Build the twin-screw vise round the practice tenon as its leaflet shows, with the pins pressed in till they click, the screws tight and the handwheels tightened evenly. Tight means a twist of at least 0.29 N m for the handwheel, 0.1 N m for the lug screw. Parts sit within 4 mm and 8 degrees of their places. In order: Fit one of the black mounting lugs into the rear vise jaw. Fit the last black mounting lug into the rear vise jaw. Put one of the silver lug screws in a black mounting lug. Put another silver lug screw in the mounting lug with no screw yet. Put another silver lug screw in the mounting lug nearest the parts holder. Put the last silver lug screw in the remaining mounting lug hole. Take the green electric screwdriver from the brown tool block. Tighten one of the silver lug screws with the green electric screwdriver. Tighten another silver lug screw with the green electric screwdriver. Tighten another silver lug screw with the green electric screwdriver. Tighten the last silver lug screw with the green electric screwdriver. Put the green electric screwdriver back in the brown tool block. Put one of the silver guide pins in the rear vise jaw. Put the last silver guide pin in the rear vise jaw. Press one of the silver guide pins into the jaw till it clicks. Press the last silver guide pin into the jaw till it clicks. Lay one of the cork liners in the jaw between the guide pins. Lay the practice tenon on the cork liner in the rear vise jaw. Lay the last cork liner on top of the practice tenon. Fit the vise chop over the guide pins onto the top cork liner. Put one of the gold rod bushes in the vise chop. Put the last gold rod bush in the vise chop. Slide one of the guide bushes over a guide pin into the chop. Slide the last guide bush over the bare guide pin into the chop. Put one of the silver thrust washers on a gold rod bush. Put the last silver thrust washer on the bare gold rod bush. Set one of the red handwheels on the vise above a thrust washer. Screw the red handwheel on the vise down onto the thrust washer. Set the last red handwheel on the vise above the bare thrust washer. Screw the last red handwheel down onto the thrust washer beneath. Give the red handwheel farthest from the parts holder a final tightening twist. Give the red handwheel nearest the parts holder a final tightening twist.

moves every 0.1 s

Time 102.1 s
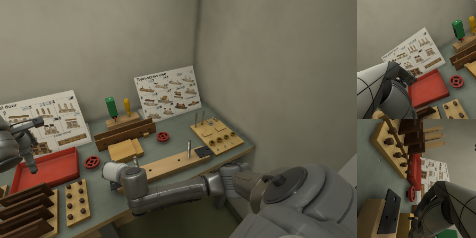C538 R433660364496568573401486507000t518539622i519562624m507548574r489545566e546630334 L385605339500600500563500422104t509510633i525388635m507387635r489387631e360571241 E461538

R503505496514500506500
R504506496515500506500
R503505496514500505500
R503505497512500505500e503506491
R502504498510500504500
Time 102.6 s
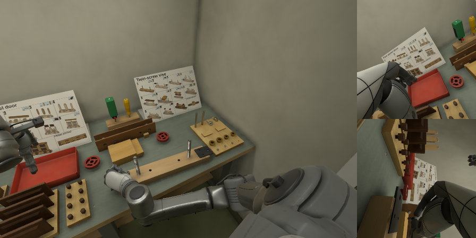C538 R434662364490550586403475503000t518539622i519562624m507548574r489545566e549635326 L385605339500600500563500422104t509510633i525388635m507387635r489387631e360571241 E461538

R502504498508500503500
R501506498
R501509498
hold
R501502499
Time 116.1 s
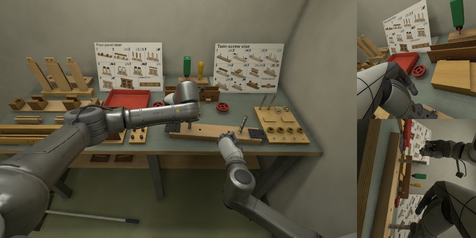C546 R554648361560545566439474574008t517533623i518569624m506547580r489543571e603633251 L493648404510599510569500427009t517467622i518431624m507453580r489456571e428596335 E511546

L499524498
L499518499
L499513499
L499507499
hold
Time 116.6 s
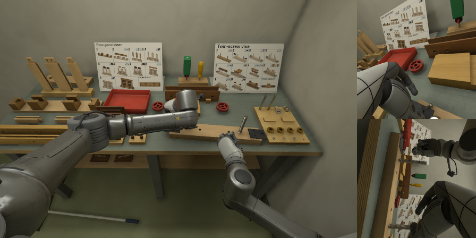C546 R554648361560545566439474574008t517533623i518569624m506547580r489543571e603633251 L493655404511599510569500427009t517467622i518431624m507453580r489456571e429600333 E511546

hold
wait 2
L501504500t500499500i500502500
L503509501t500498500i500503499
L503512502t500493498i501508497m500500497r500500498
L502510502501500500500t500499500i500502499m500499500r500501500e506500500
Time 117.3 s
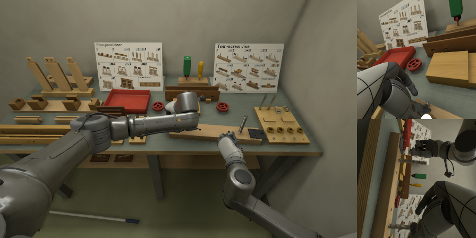C546 R554648361560545566439474574008t517533623i518569624m506547580r489543571e603633251 L494659405511599510569500427006t517465622i518434623m507453580r489456571e431601333 E511546

Li500499501m500500501
Lr500500501
L500499499
hold
hold
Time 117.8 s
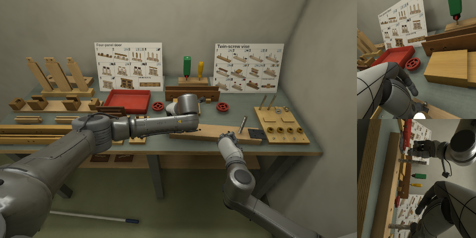C546 R554648361560545566439474574008t517533623i518569624m506547580r489543571e603633251 L494660405511599511569500427006t517466622i519433624m507453581r489457571e432601333 E511546

hold
hold
L500503498500498500500
L500507497500496500500
L501510497500494500500
L501509498500494500500
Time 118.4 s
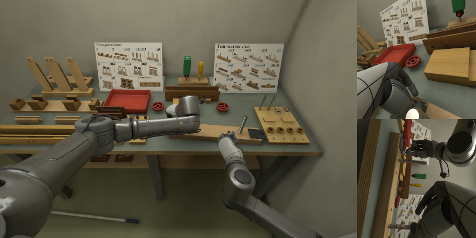C546 R554648361560545566439474574008t517533623i518569624m506547580r489543571e603633251 L495663404510599511572500431006t517466622i519433624m507453581r489457571e434603332 E511546

L501508498
L500507498
L499507499
L499506499
L500504499
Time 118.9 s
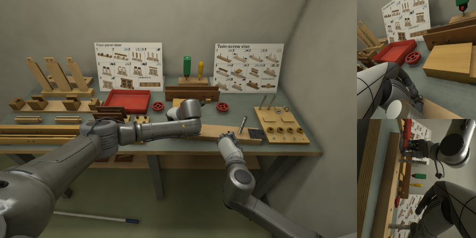C546 R554648361560545566439474574008t517533623i518569624m506547580r489543571e603633251 L495667404510599511574500433006t517466622i519433624m507453581r489457571e436605331 E511546

hold
L499501499500499500500t500500501
hold
hold
Lt500500501i500502500
Lt500497501i500505500
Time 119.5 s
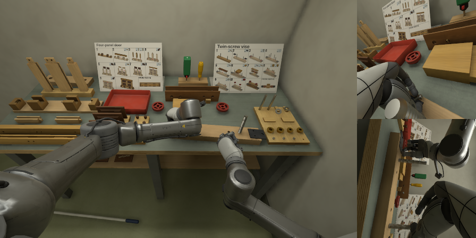C546 R554648361560545566439474574008t517533623i518569624m506547580r489543571e603633252 L495667404510599511575500434005t517465622i519434624m507453581r489457571e437605331 E511546

Lt500496501i500506500
Li501506500
Lt500496500i500501499
L499500499t501496500
hold
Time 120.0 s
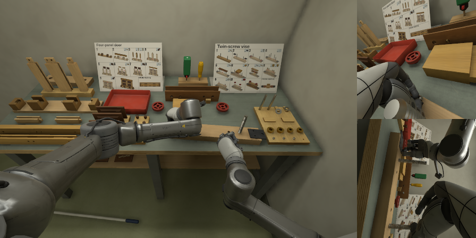C546 R554648361560545566439474574008t517533623i518569624m506547580r489543571e603633251 L495667404510599511575500434000t518459622i519437624m507453581r489457571e437605331 E511546

L499501499t501496501
hold
Lt501497501
Lt500501500i500502500m500500499
Lt500498499i501505498m500500497r500500498
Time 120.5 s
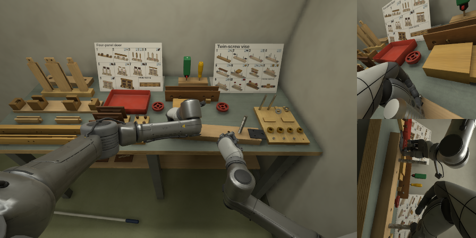C546 R554648361560545566439474574008t517533623i518569624m506547580r489543571e603633252 L495667405510599511575500434000t519455622i519437624m507453581r489457571e437605331 E511546

Lt500498499m500500496r500500497
Lt500497499i501505498r500500497
Lm500500497r500500497
Lm500500497r500500497
Lm500500497r500500497
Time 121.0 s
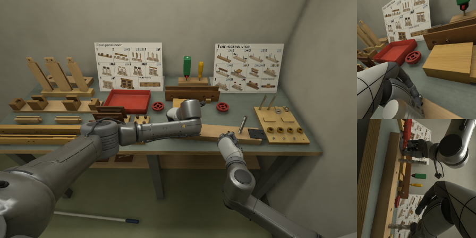C546 R554648361560545566439474574008t517533623i518569624m506547580r489543571e603633251 L495668404510599511575500434000t519455621i519439623m507453575r489456567e437605331 E511546

Lm500500497r500500497
hold
Lm500500497r500499498
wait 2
L500496499m500499499r500499499
L500493498
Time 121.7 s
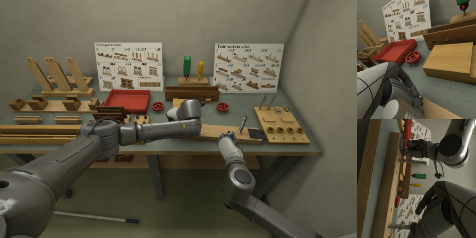C546 R554648361560545566439474574008t517533623i518569624m506547580r489543571e603633251 L495667404510599511575500434000t519455621i519439623m507453570r489455563e437605331 E511546

L500490498t500497499m500499499
L500489499t500498500i500501500
L500488500i499500500m500500502r500500501
L499489500r500500502
L499489499t500498499i500501500m500500503
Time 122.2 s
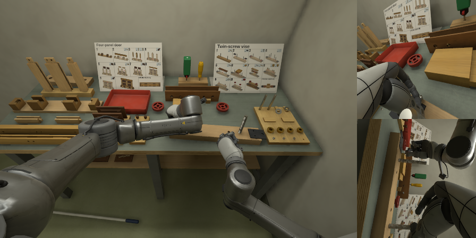C546 R554648361560545566439474574008t517533623i518569624m506547580r489543571e603633251 L495662404510599511575500434000t519454622i519440623m507452571r489455563e436603332 E511546

L500490499m500500502r500501502
L500493499
hold
Li500502499m500500501
hold
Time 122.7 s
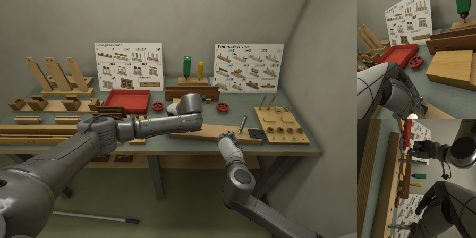C546 R554648361560545566439474574008t517533623i518569624m506547580r489543571e603633251 L495660404510599511575500434000t519454622i519440624m507453573r489456565e435603332 E511546

L499498499
L499490499
L500480499
L500469499e496487507
L498462499500501499500e492483509
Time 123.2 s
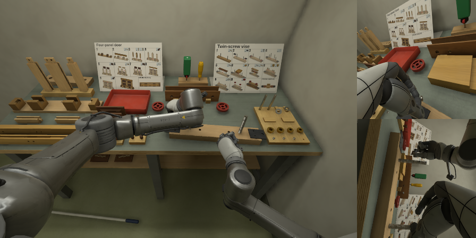C546 R554648361560545566439474574008t517533623i518569624m506547580r489543571e603633251 L495653404510599511575500433000t519454622i519440623m507453573r489456565e434600334 E511546

L488458503501503498500e481482508
L476462508503506497500e469484505
L460476513504509497500i500503499e453489498
L451490515505512495500t500497499m500500499r500499499e444493491
L449498512505515494500e439494484
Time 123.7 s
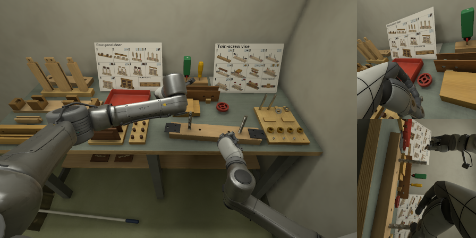C546 R554648361560545566439474574008t517533623i518569624m506547580r489543571e603633251 L482638409516598515566501425000t519454622i519440624m507453573r489455565e415593334 E511546

L452498507505517495500t500496499i500504499m500500498r500499498e440492480
L461497500504519495500i501504498m500499498
L470497495502519495500r500500498
L478498491501519494500t501495498i501505498m500500498
L484498488500519494500
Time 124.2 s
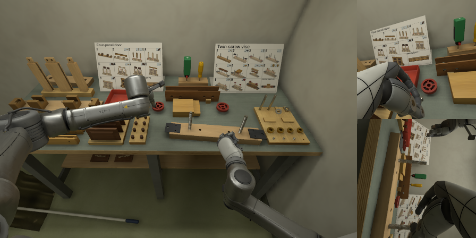C546 R554648361560545566439474574008t517533623i518569624m506547580r489543571e603633251 L464638410529595513539500408000t519454622i519440624m507452571r489455562e389589324 E511546

L491499485500518493500
L496499484499518492500
L502499483499517491500e480489488
L506498482498517490500
L511498481498516488500
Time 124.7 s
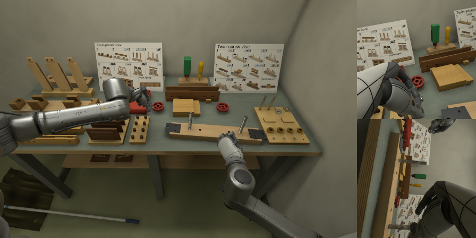C546 R554648361560545566439474574008t517533623i518569624m506547580r489543571e604633251 L463638401544590500509496400000t519454622i519440624m507452570r489455562e377584316 E511546

L514496481498515486500
L517495481498513486500
L519494482498512485500
L521493482497511484500
L522491483497510483500
